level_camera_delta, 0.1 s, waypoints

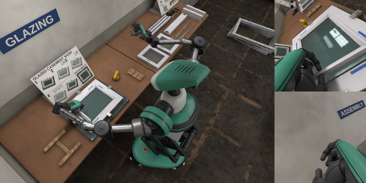R -10 868 1125, -96 23 15, 6 -37 93, 11, tips 17 29 107, 17 66 108, 6 44 74, -10 40 66, -21 39 59. L -369 1190 582, 1 100 0, -59 0 -81, 3, tips 18 -33 106, 20 -59 108, 7 -45 63, -10 -43 56, -22 -42 51. Base. Camera 1263, 4 84 54, 100 -5 0

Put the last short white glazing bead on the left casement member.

R500501500500500500501t500500499i500500500m500500500r500500499l500500500 L495504491501496507497t500492496i501510494m500500500r500500500l500500500 B500500500
